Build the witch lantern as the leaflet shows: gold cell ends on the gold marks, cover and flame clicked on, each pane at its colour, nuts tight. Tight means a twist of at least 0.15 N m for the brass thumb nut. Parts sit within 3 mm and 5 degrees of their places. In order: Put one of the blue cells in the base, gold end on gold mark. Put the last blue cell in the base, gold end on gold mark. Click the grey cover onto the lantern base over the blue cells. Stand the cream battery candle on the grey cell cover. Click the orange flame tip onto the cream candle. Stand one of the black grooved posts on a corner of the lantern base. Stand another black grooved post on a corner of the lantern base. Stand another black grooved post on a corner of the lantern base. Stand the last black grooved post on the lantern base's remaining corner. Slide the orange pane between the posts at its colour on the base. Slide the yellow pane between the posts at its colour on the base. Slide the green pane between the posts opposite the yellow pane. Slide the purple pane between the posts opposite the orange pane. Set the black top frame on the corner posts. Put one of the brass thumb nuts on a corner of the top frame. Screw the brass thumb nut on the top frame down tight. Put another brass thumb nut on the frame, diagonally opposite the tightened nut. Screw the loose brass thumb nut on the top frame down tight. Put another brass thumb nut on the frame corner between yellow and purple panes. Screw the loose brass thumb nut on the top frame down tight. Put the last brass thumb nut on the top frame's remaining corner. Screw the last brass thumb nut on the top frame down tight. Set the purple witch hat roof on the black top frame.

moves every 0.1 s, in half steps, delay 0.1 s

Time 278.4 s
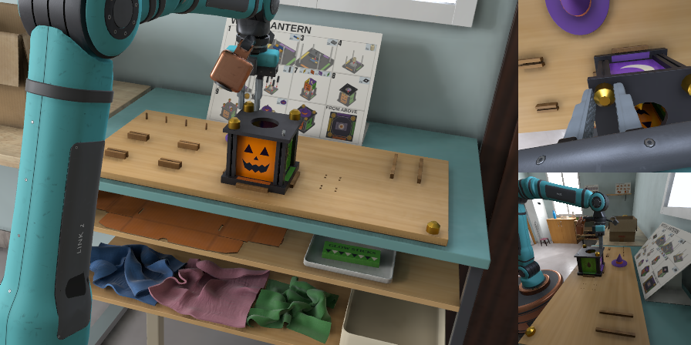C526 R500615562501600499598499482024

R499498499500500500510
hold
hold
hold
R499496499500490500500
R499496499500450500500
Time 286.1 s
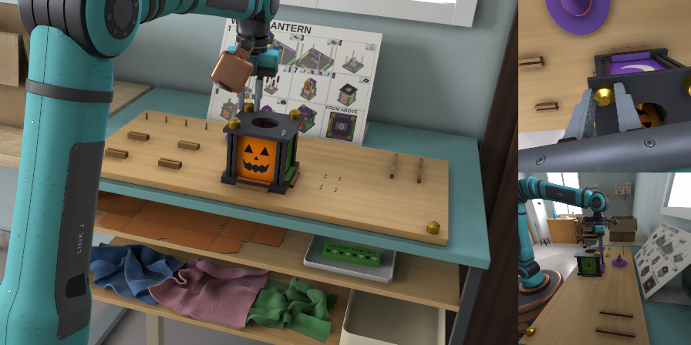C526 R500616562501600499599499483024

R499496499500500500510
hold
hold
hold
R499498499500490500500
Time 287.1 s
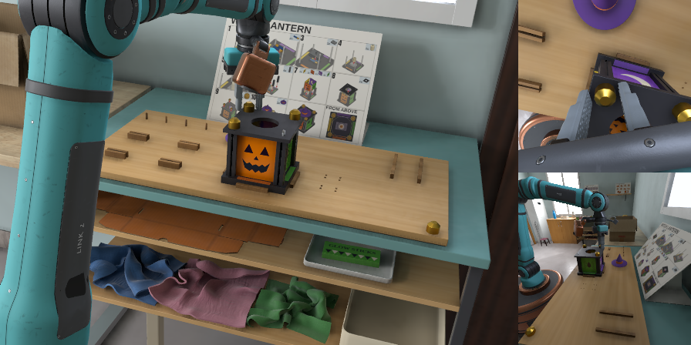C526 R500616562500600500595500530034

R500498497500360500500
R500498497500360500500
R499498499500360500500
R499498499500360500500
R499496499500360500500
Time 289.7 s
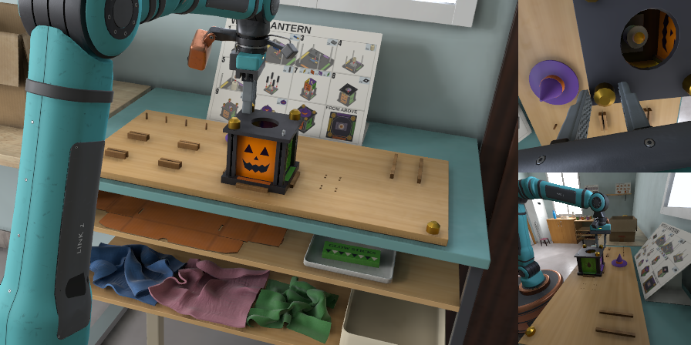C526 R500616562500600500483500401034

hold
hold
hold
R499498499501528499500
R499498499501572499500
R499498499501614499500
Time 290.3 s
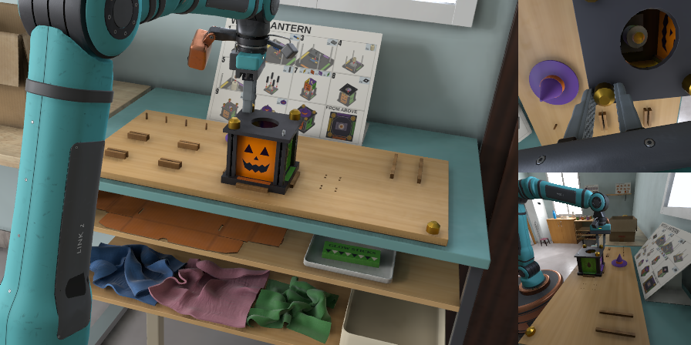C526 R500616562500600499481500402024

R499498499501636499500
R499498499501644499500
R500498497501646499500
R500498497501646499500
R499498499501646499500
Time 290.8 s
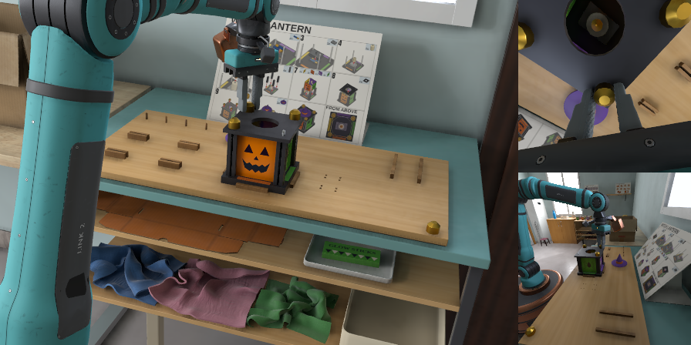C526 R500616562500600499412500453024

R499498499501646499500
R499498499501646499500
R499498499500648497500
R499498499500648497500
R499498499500646497500
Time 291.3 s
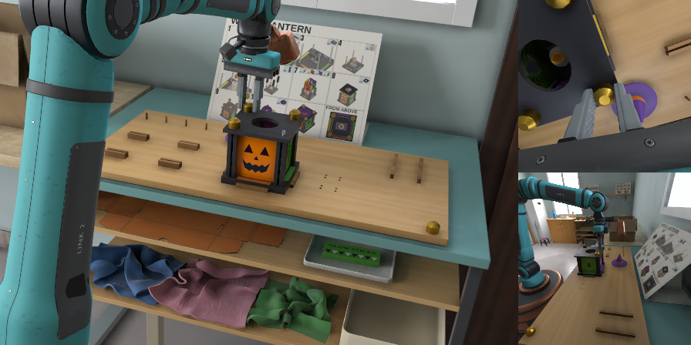C526 R500616562499600500414500551024

R499498499500646497500
R499498499500646497500
R499498499499646499500
R499498499500646500500
R499498499500646500500
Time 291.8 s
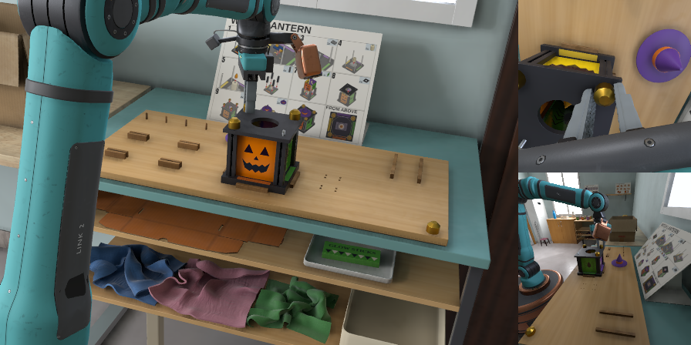C526 R500616562500600500499500600024

R499498499500618500500
R499498499500574500500
hold
hold
R499498499
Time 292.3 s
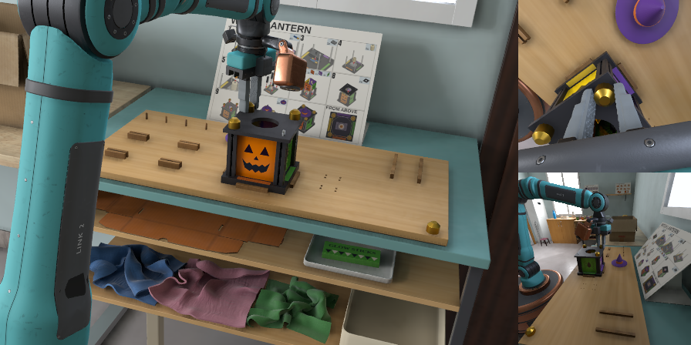C526 R500616562500600500565500576024

hold
R499498499500510500500
R499498499500538500500
R499498499500562500500
R499498499500556500500
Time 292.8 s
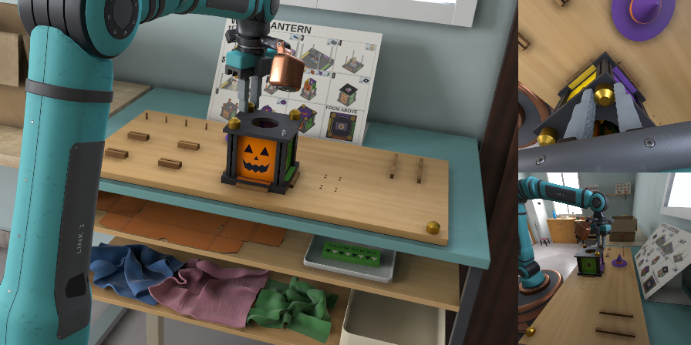C526 R500616562500600500573500568024

R499498499500536500500
hold
hold
hold
R500498497500502500510
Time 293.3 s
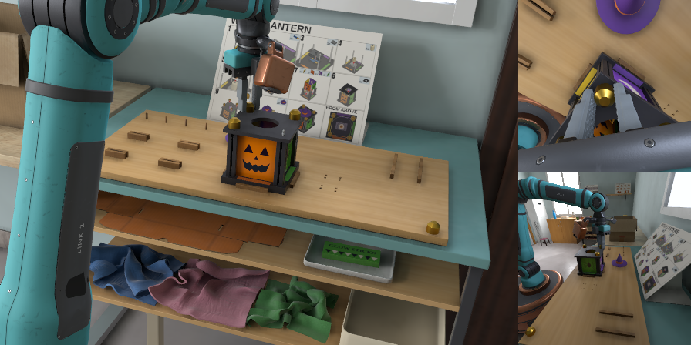C526 R500616562500600500585500552024

hold
hold
R499496499
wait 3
R504474496500496500500
R512454489500490500500
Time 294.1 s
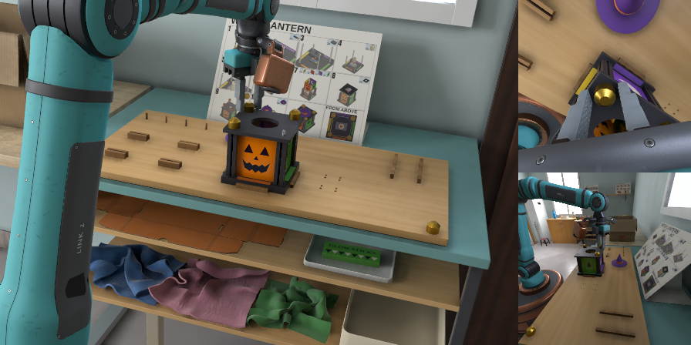C526 R500616562500600499586500552034

R539440468500470500500
R569444444500450500500
R595466424500432500500
R610488414500422500500
R615508412500418500500
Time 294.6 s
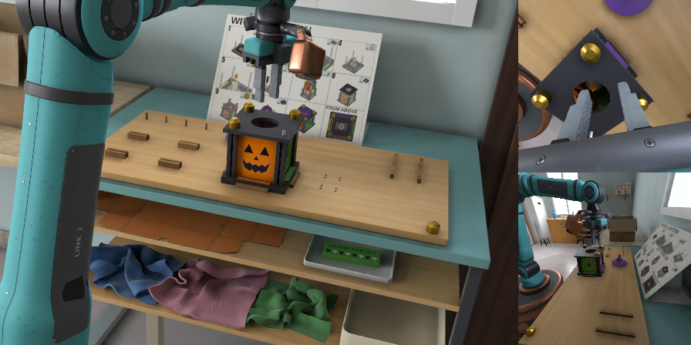C526 R511607554500600500568500574034

R616518411501418499503
R614524409501418499500
R614526409501418499500
R614528409499418499500
R616528411499418499500
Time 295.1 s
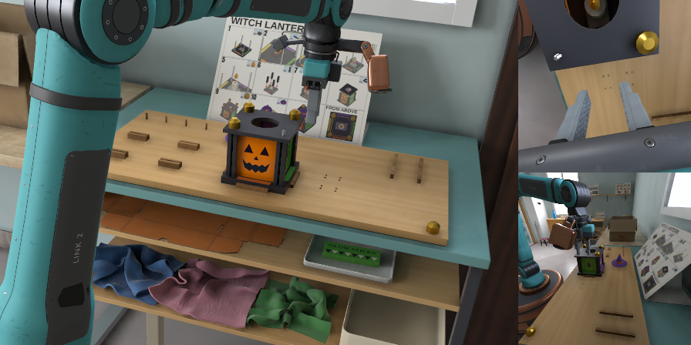C526 R534611536500600501517499599037

R614528409499418499500
R614528409500418497500
R614528409500418497500
R614528409500418497500
R613528411500418500500
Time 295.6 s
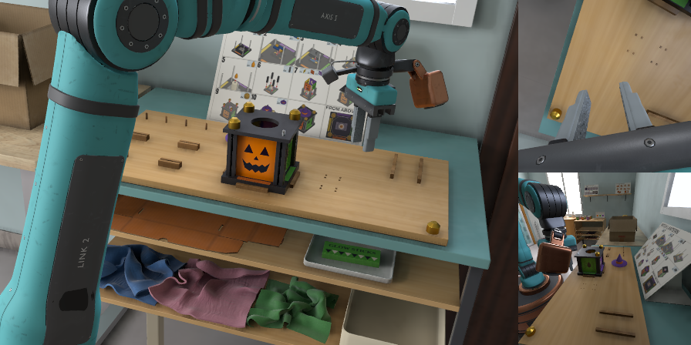C526 R558617519500600500460500592037

R613530411500418500500
R612538412500420500500
R608548417499422499500
R594558426500432497500
R578568438500444497500
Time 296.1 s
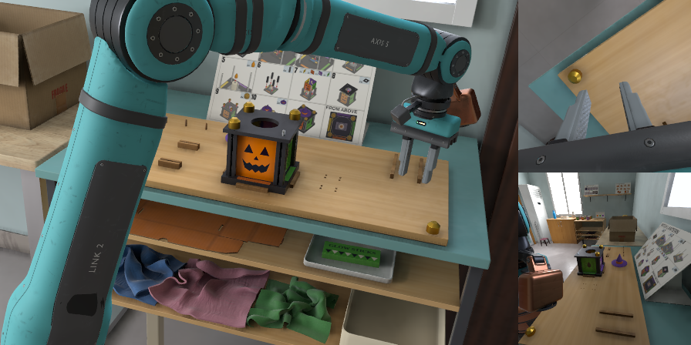C526 R581625502499600500417500556037

R552566458499462499500
R528556475499478499500
R512536489500490500500
hold
hold
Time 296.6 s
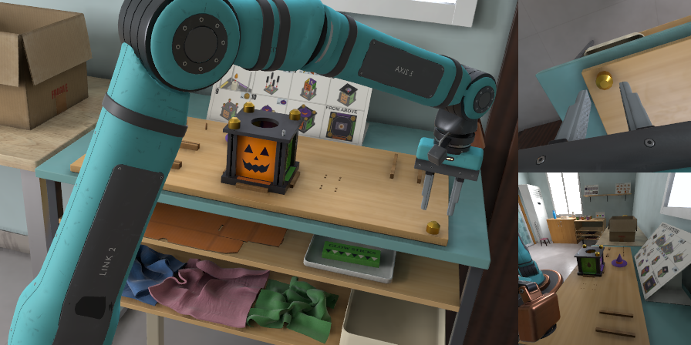C526 R590637495500600500407500537037

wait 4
R497496500
hold
hold
R497510500499496499500
R497524500
R497540500500494500500
R499544499
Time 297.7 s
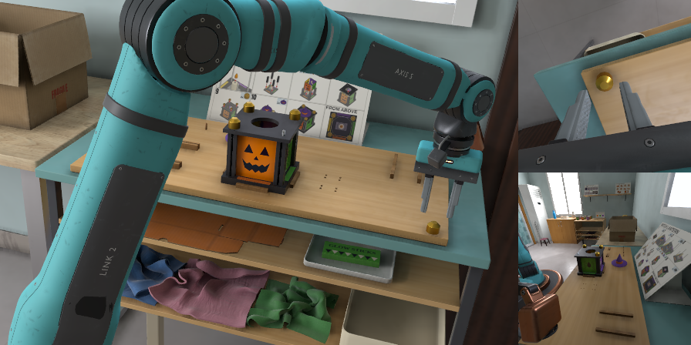C526 R590638495500600500406500535037

R499540499
R499532499
hold
hold
hold
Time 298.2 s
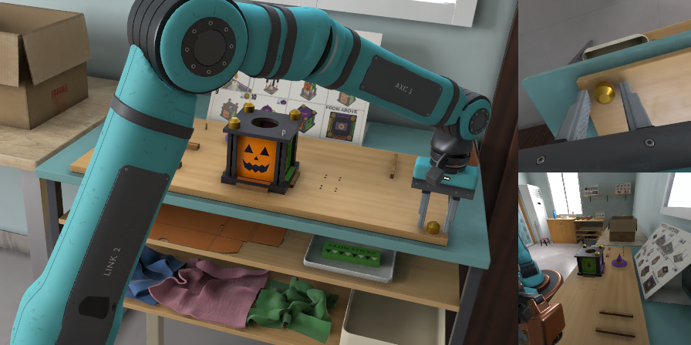C526 R590646495500600500406500534037

hold
R497498500500500500463
hold
hold
hold
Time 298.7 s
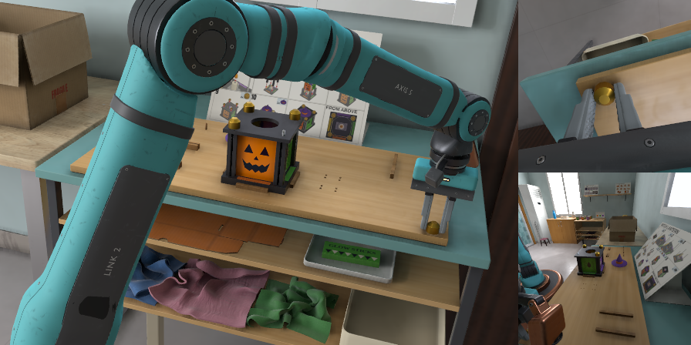C526 R590646495500600500406500534024

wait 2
R494476500501498499500
R487452505501490499500
R465422514501470499500
R442406526500448500500
R418406537497424500500
R400412545499410501500
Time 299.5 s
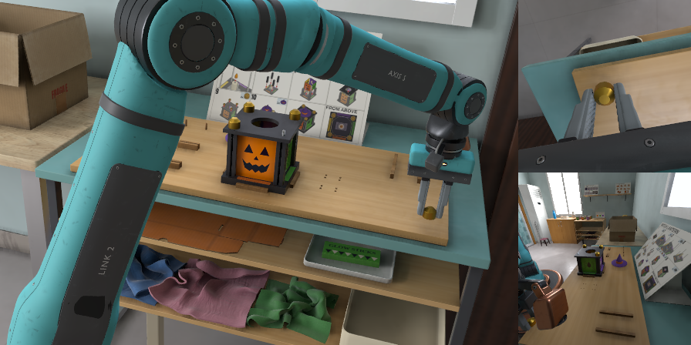C526 R586637497500600500402500521024

R389426551499398501500
R384434551499394501500
R381438554500390500500
R378442554499388501500
R378442554500386503500
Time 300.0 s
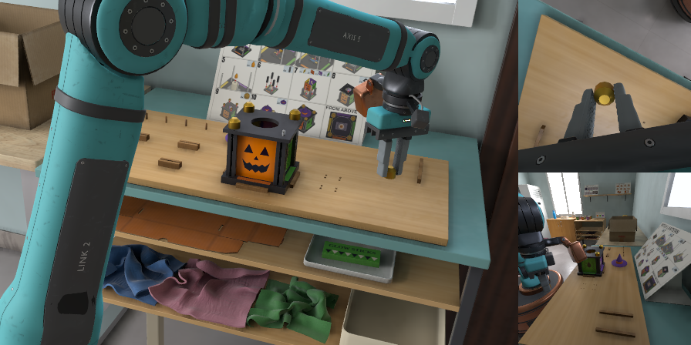C526 R565622507501600499411501454024

R378444554500386503500
R380444556500388503500
R378446557499388501500
R375450557499386501500
R375456557500386500500
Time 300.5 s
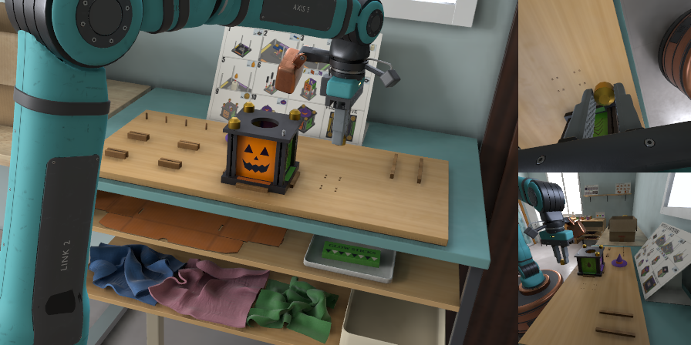C526 R541612518501600500470500405024

R382472553500390500500
R395492548500402500500
R425514535499430501500
R454528521499458501500
R479526508
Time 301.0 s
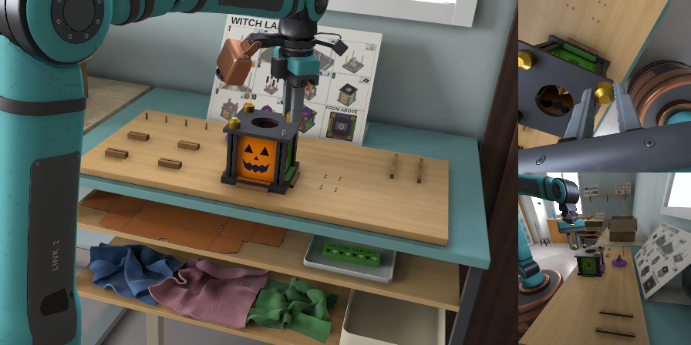C526 R519607528502600500541499409024

hold
hold
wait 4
R500498497
hold
hold
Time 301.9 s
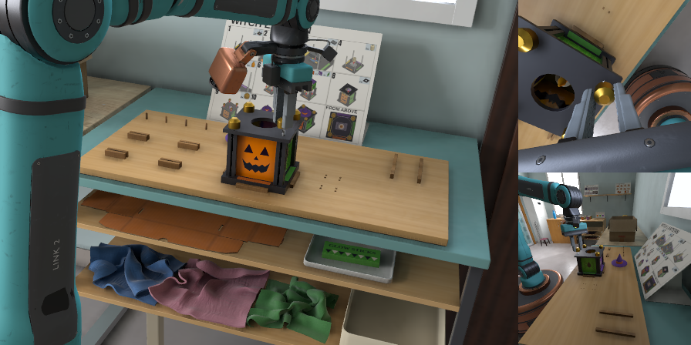C526 R517611529501600500548499412024

R501504499
R501510499
R501516499
R500516500
R499514499
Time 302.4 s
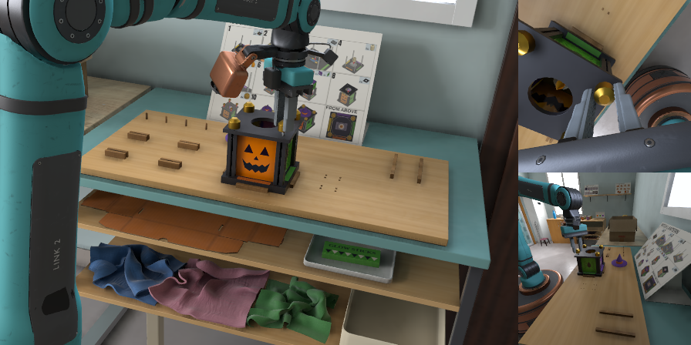C526 R517613529501600500548499412024

R499512499
R499508499
hold
hold
R499504499500544500500
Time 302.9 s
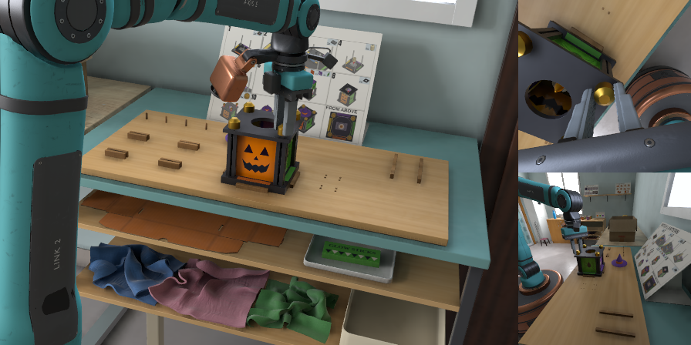C526 R517614529501600500548499412024

R499504499501588499500
R499504499503626500500
R499504499503638500500
R499504499503642500500
R499504499503642500500
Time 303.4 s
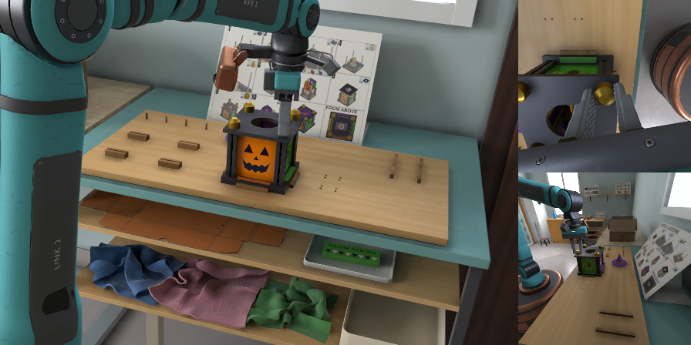C526 R517615529501600500484500401024

R500504497503644500500
R500504497503644500500
R500504497503644500500
R500504497501642499500
R500504497501642499500
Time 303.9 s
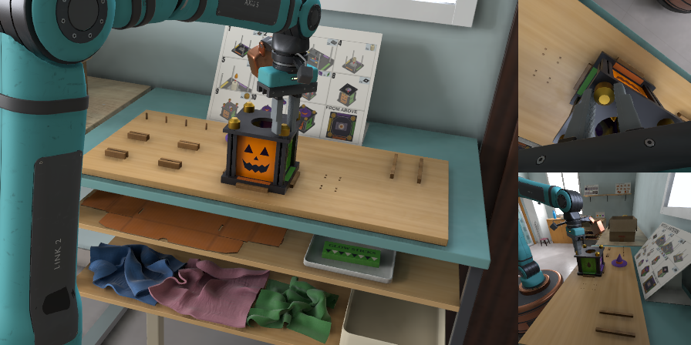C526 R517615530500600500409500460024

R500504497501644499500
R498504496501644499500
R498504496501644499500
R497504497500642497500
R497504497500644497500
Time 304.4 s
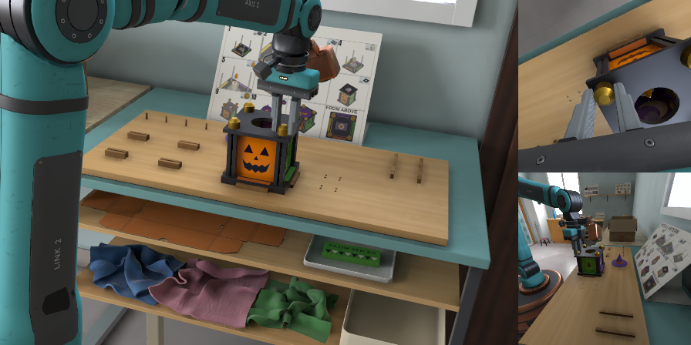C526 R517615530500600500416500555024

R497504497501644499500
R497504497500644500500
R497504497500642500500
R497504497500642500500
R499504499500642500500
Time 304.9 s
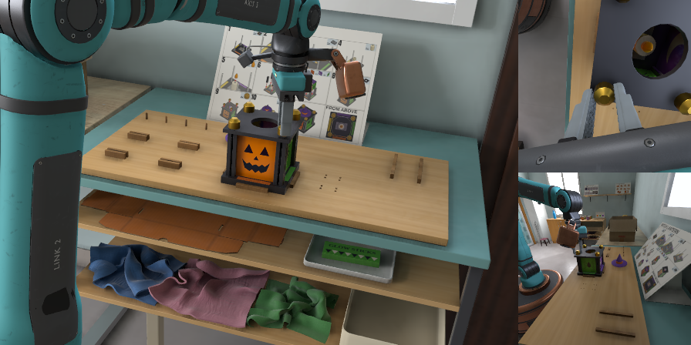C526 R518615529501600500500500600024

R499504499501644501500
R499504499503644500500
R499504499503644500500
R499504499503644500500
R499504499501644501500
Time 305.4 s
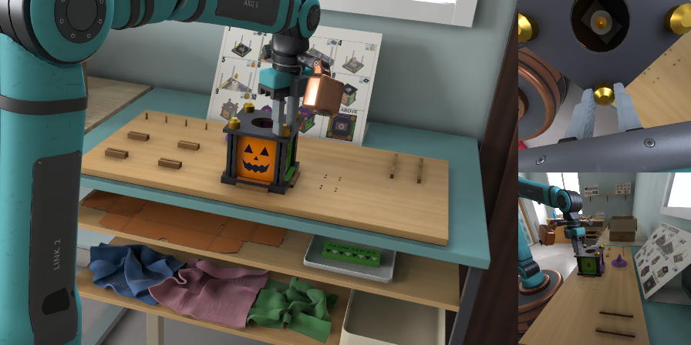C526 R517615529501600500584499554024

R499504499501644501500
R500504500501636501500
R500504500501598499500
R500504500500556500500
hold
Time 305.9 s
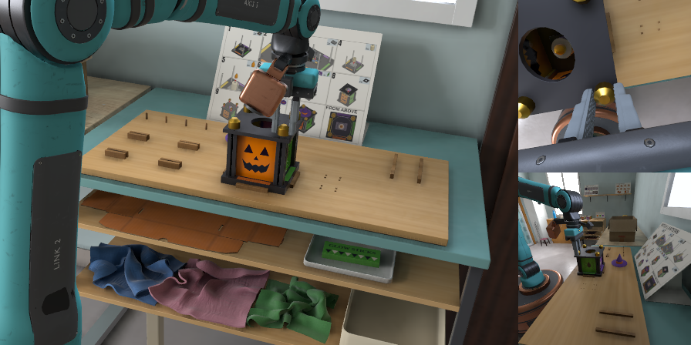C526 R517615529501600500595499470024

hold
hold
hold
R499498499
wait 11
R499498499500500500510
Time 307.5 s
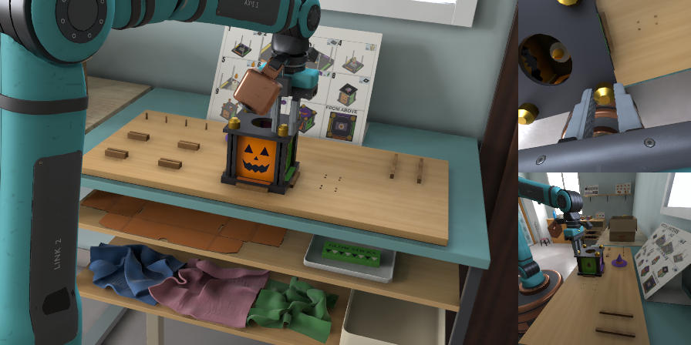C526 R517615529501600499594499465024

hold
hold
hold
R499496499500494500500
R499500499501458499500
R500502500500414500500
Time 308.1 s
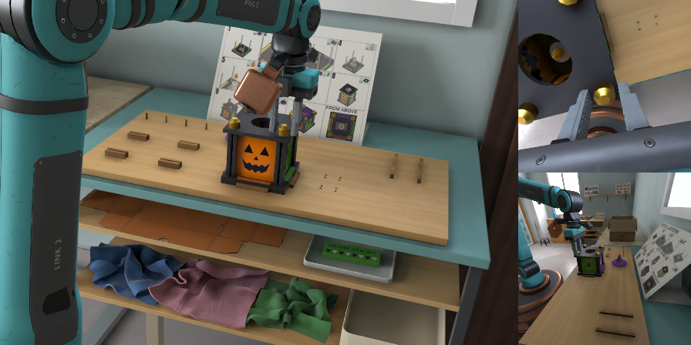C526 R517615529501600499594499466034

R500502500500378500500
R500500500499360499500
R499500499499356499500
R497498497499354499500
R497498497497354500500
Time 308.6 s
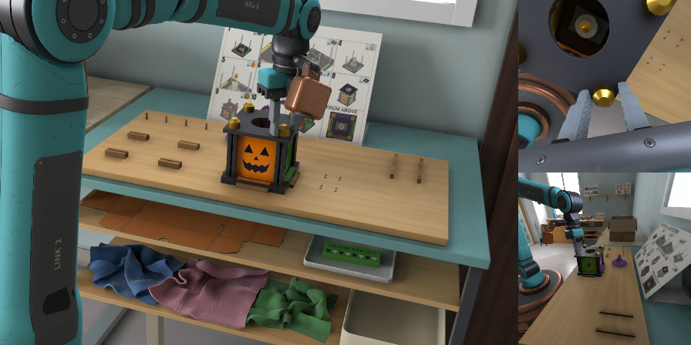C526 R518615529501600500587499549034

R499496499497352500500
R499496499500352500500
R499496499500352500500
R499498499500354500500
R499498499499354499500
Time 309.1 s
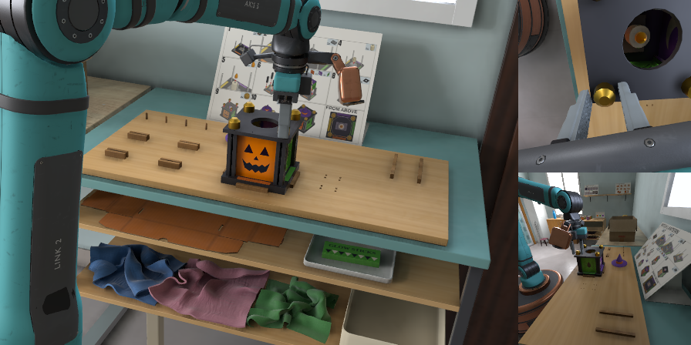C526 R518615529501600500503500600034

R499498499500354500500
R499496499500354500500
R497496497500354500500
R499498499500354500500
R499498499497354500500
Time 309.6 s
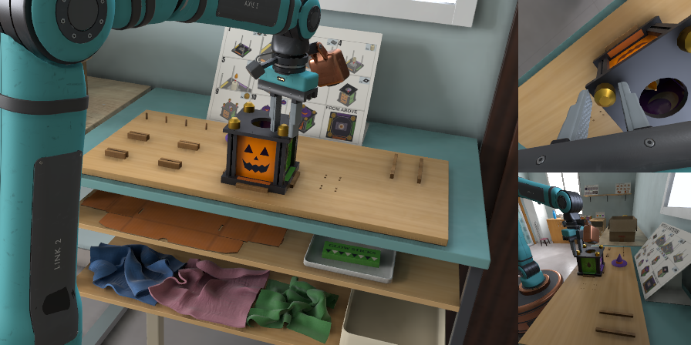C526 R517615529501600500416501555034

R499498499497352500500
R499498499497352500500
R499496499499354501500
R499496499499354501500
R499496499499354501500
